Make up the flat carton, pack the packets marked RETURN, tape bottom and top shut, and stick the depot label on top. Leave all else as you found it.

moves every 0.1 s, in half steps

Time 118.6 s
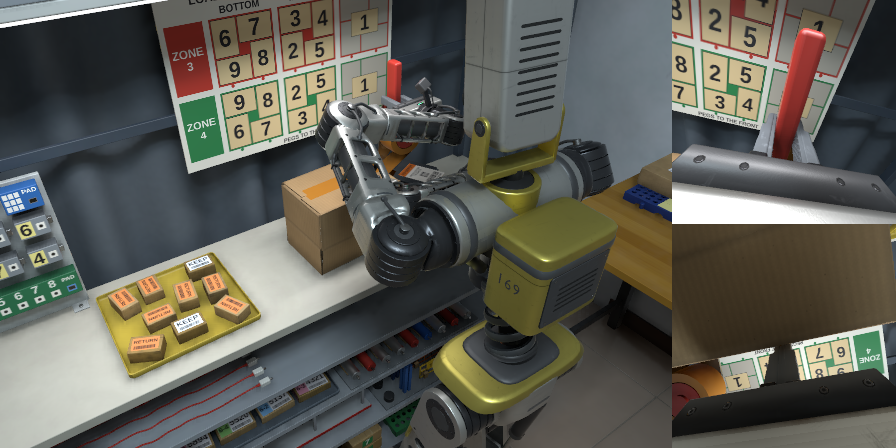C535 R500671528446529579417499444000e582671532 L527632569444500583583499556022e498612488

hold
hold
L490500498497498503500
L486500499497496503500
L482500500497494503500
L484500500
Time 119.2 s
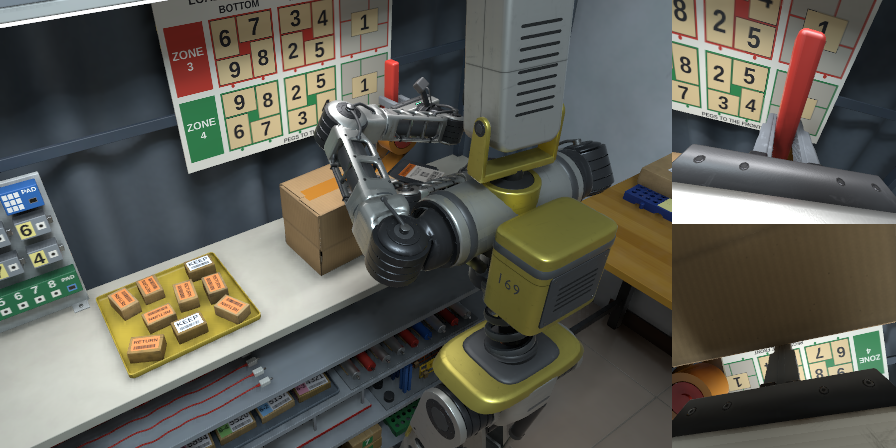C535 R500671528446529579417499444000e582671532 L525632568442500582582498558022e497612488

L490502501
L492502499498498504500
L493500501
hold
L493498501
L487488497498498501500
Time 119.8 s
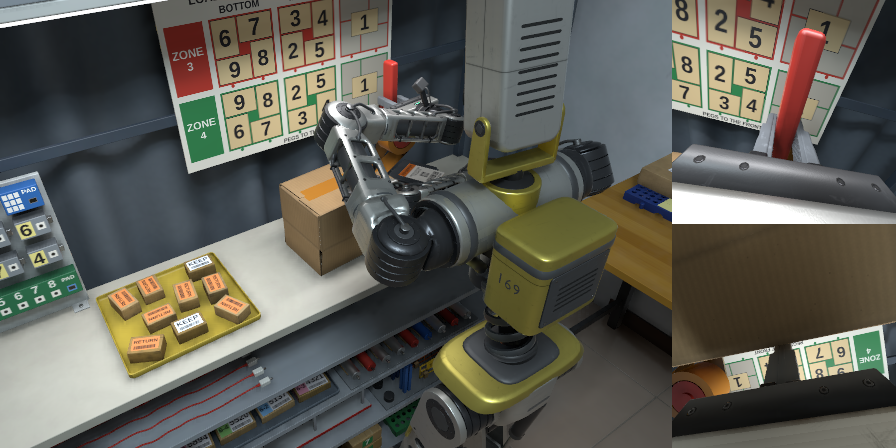C535 R500671528446529579417499444000e582671532 L525632568442500581581498558022e497612488

L483474496500496500500
L481468495502496499500
L481468495503496497500
L481468495503496497500
L481466493505498496500
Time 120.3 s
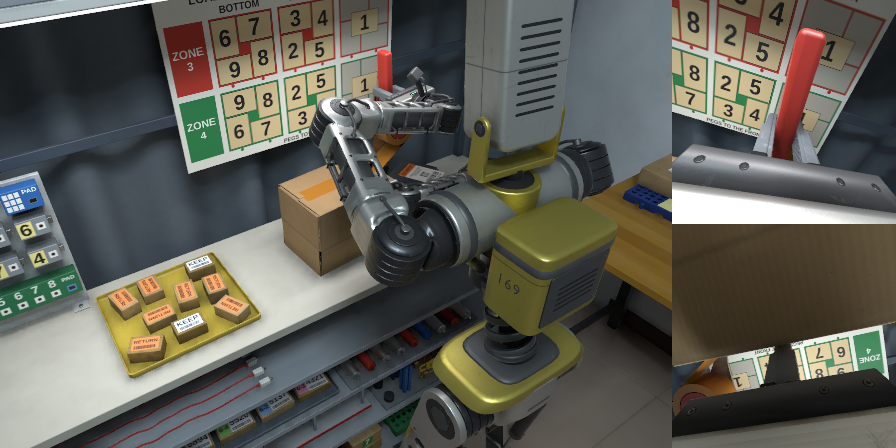C535 R500671528446529579417499444000e582671532 L521624567440500580580493560022e494609486

L481466490506498492500
L481468487508500488500
L464484475513500484500
L446500464516500479500
L446514464516500479500e445510475
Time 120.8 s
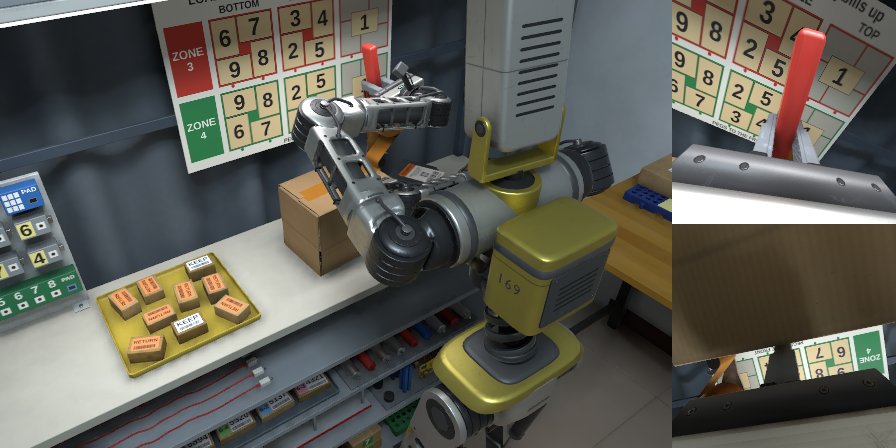C535 R500671528446529579417499444000e582671532 L513619561440500580578478559022e485608481

L456520469514500483500
L448520463515498480500
L429518450516498476500
L425520448515500480500
L433520454513500484500
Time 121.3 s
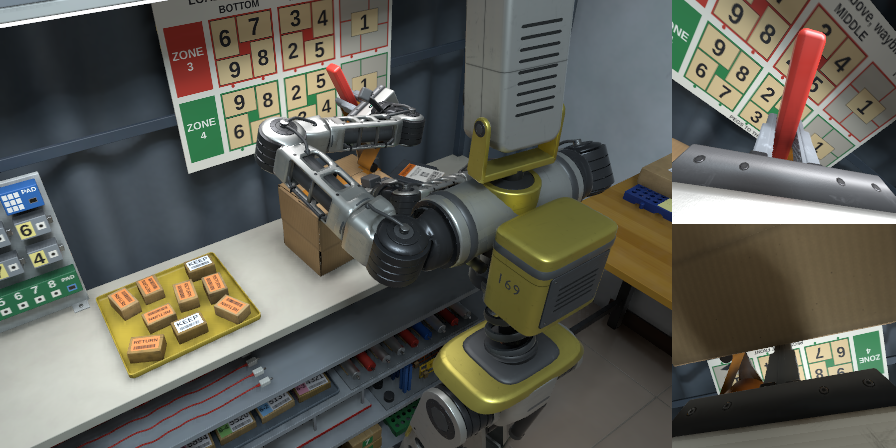C535 R500671528446529579417499444000e582671532 L497623549440500580571454553022e468613471

L445518462510498487500
L451518466507498489500
L451518466507500489500
L449518467507500489500e458512447
L448518466507500489500e465512446
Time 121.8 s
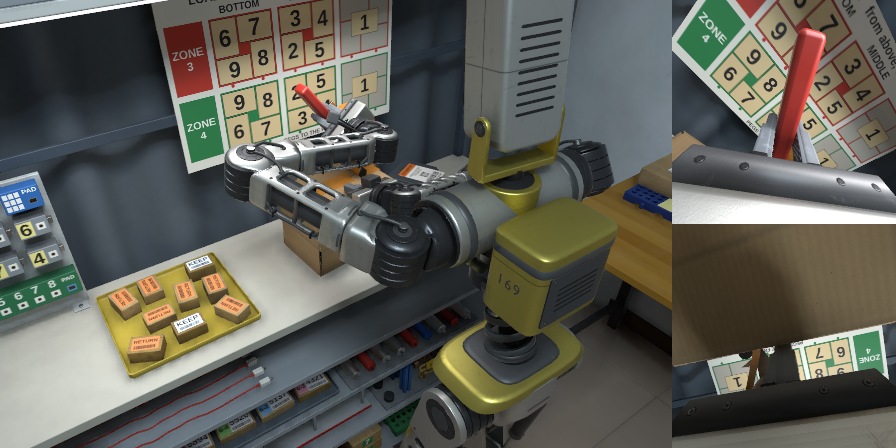C535 R500671528446529579417499444000e582671532 L483627539440500580563439547022e456618458

L448518463507498489500e464516441
L447518461507500489500e466518435
L441518461506500492500
L440516459506498492500
L438516458505498491500
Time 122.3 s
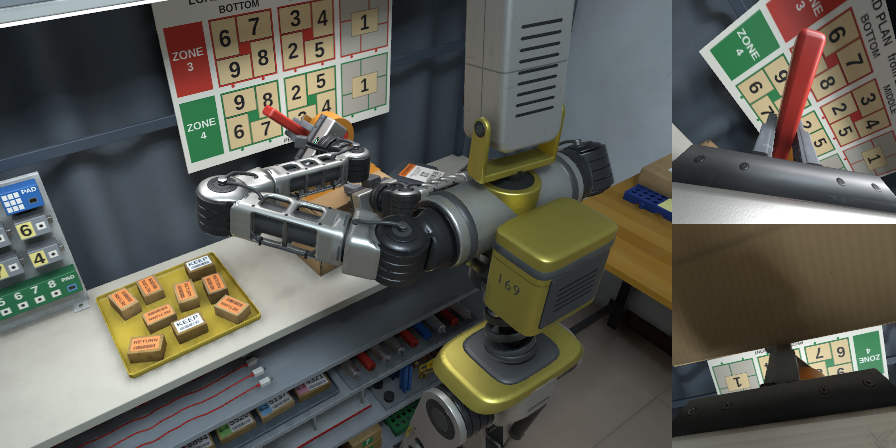C535 R500671528446529579417499444000e582671532 L469631528439500580555427542022e446624439

L437516456506500492500
L436516455508500491500
L433518451506500492500
L431516451506500492500
L429516450508498491500
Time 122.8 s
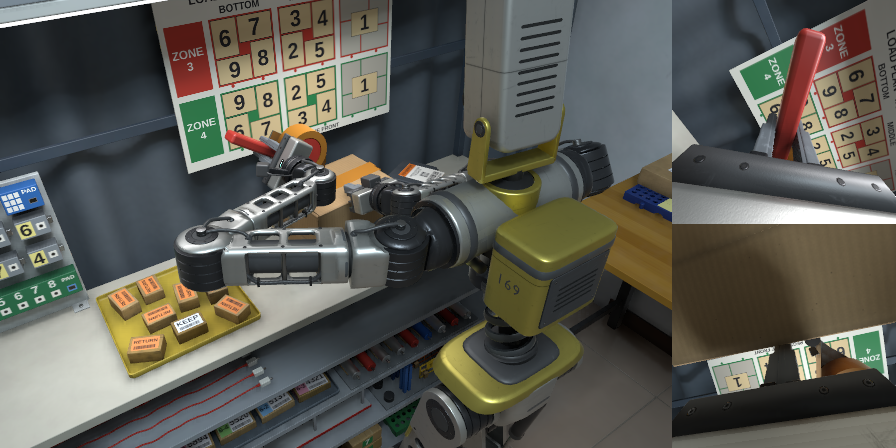C535 R500671528446529579417499444000e582671532 L452635514440500580547419535022e444630411

L435514453506498492500
L460508471
L485502492
hold
hold
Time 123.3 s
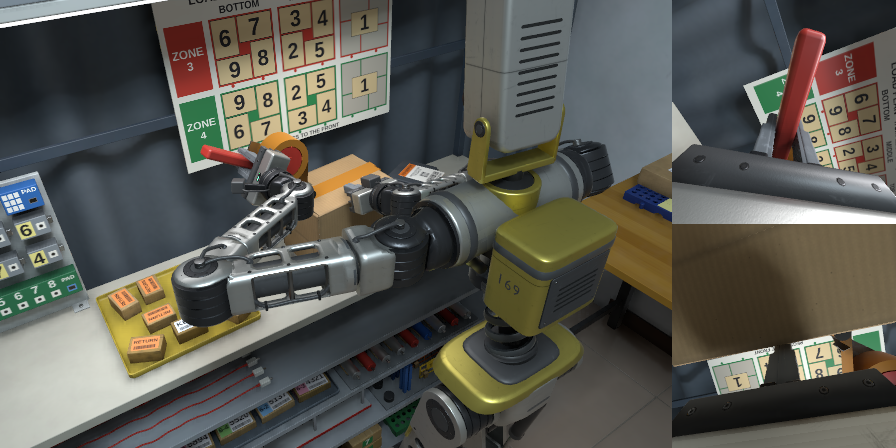C535 R500671528446529579417499444000e582671532 L443637508439500579543416533022e446632399

L481510487503500495500
L464520473508498491500
L458522465508498488500
L459522467508498488500
L452520464510498487500
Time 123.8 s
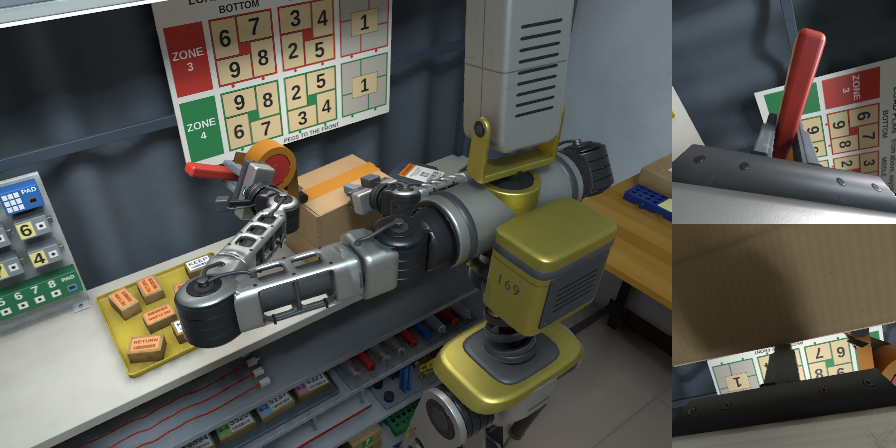C535 R500671528446529579417499444000e582671532 L435641501439500579535410527022e450633388

L449524464511500485500
L463546474514500483500
L481568487514500483500
L500558500511500485500
L509536508507498489500
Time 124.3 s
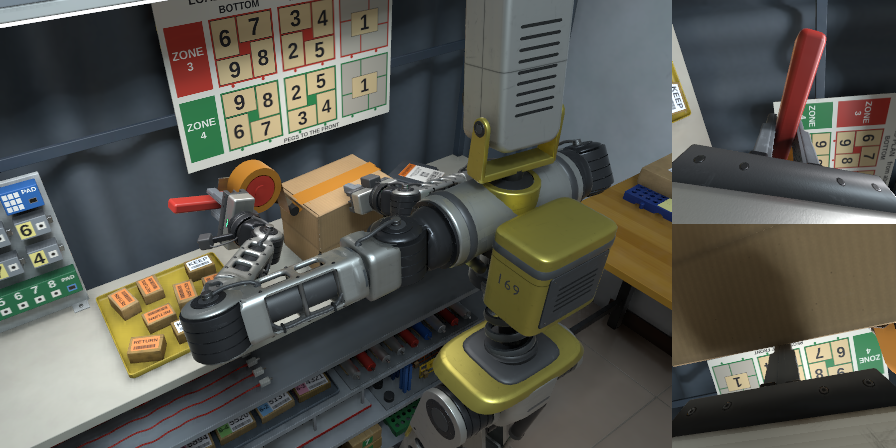C535 R500671528446529579417499444000e582671532 L427654495439500579523404518022e453634383

L512524511
L511522509503500497500
L513522510
L513520510
L509512508
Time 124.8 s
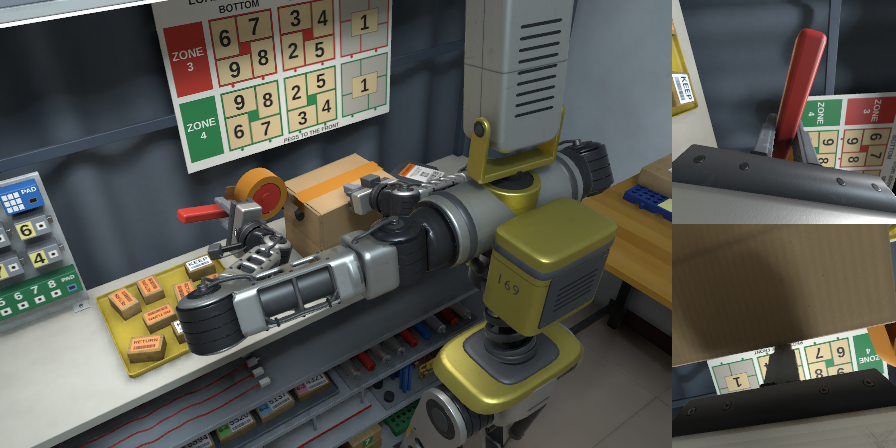C535 R500671528446529579417499444000e582671532 L430661497438500578522404517022e450635388

hold
hold
hold
L492446499487502516500
L478396492473504533500
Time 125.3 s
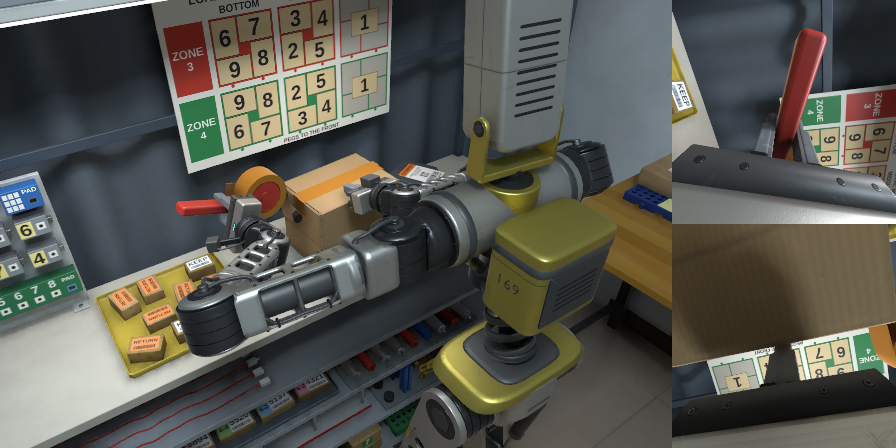C535 R500671528446529579417499444000e582671532 L428654497438500579531408524022e451635387

L469376482471502537500
L473392481476498525500
L491430486493492488500
L510474494509486448500
L526514497517478423500
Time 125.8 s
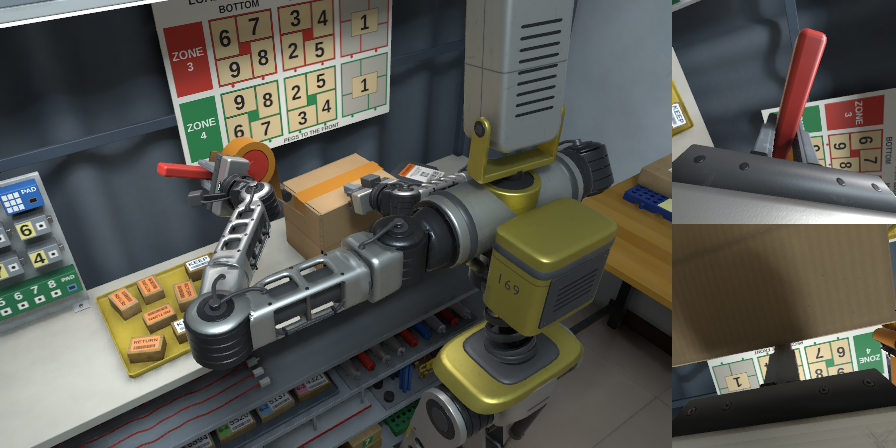C535 R500671528446529579417499444000e582671532 L426636493435515575519408535022e454632380

L534542497518472412500
L543564495516468411500
L549578490513464413500
Re502502499 L555592485509458417500e484490537
L561600480504454418500
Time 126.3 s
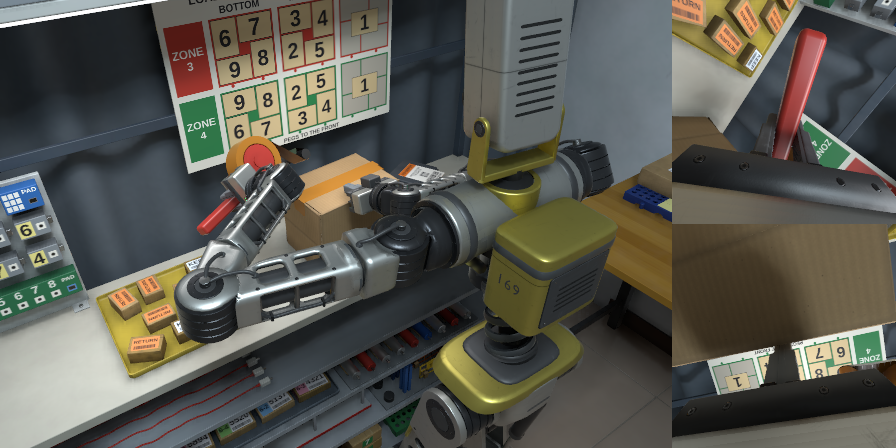C535 R500671528446529579417499444000e582671532 L439656490441558556438423514022e449631390

L569598476500450419500
L577604470494448421500
L578602466489446431500
L580602465484446438500
L580604462481448443500
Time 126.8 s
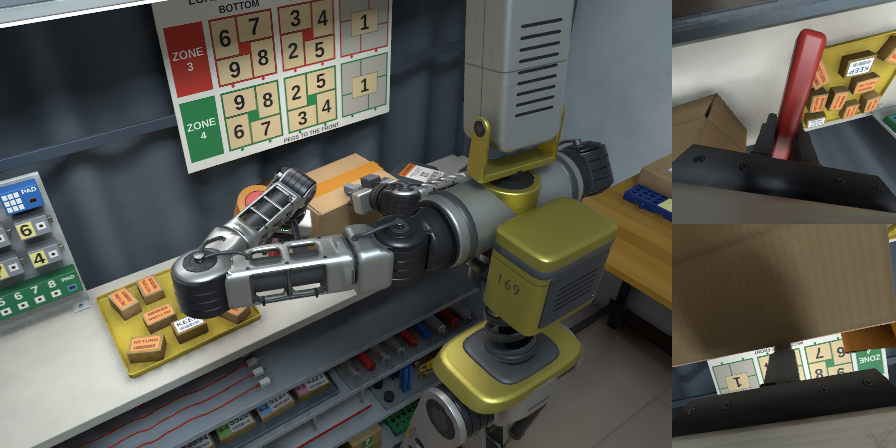C535 R500671528446529579417499444000e582671532 L460685481471593524406477476022e445631402

L577606461479452450500e493516532
L573602462477456457500e494518531
R503506500495496494528 L563596466478462464500e497522531
R513480500489478483500 L542580478484476477500e498526523
R525450505484460472533 L519564489494488490500e500522513
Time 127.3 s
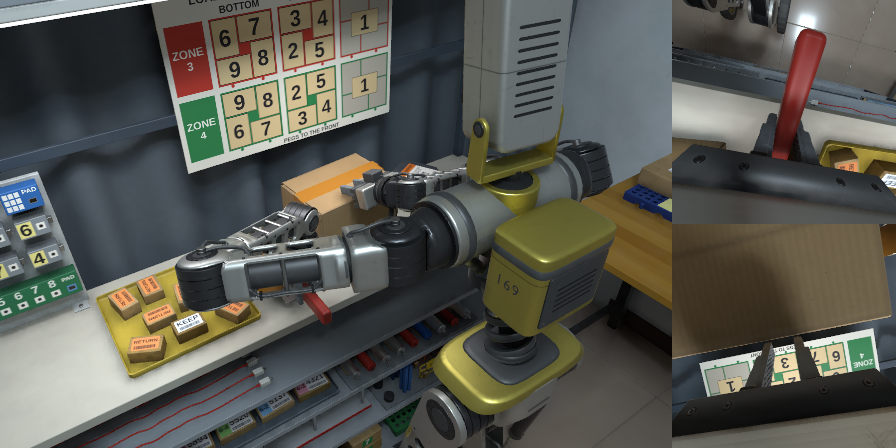C535 R502668528441538571424503435033e584669535 L476711473500600499415500448022e444637411

R531446524486462452500 L507552496
R530470545489470434504 L502544499
R532490557488470427500 L498528501
R535500554485468432500 L498512501501502502528
R524500532488480458500
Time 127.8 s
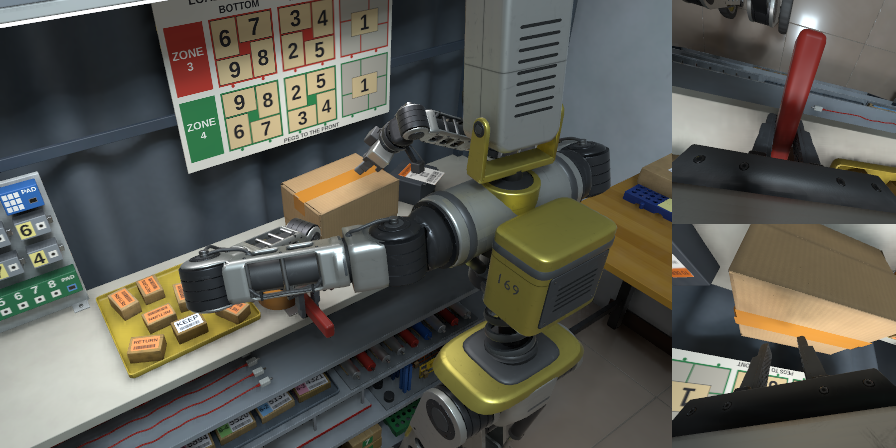C535 R511662541456576548456529415037e591653545 L476719473500600500415500448039e444640413

hold
R499502498499498498500
R503504503497496497503 L500490500
R518510521485480479500e522482510 L501444502
R534514537472462463504e544458521 L498400507500506497500
